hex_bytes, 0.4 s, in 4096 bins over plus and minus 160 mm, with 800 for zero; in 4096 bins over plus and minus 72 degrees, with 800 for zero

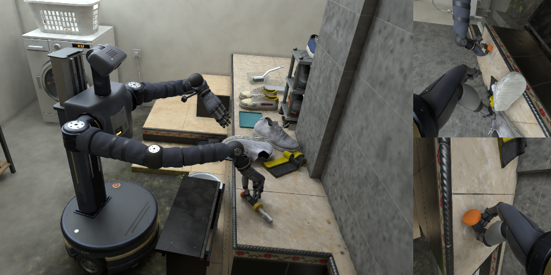R 237 863 937, 7 78 -62, 80 33 50, 20, tips 15 30 124, 23 67 126, 6 63 124, -10 43 56, -22 41 51. L 115 693 1293, 68 73 9, -13 -1 99, 96, tips 15 12 123, 21 -106 124, 4 -107 125, -12 -107 122, -27 -101 104. Base. Camera 1564, 3 53 85, 100 -6 0

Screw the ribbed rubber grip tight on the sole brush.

7F97F480474A7CC8B8B948027CF8037F580C8027F9829800800800800800800800800800800800800800000800800800800800800800800800800800800800800800800800800
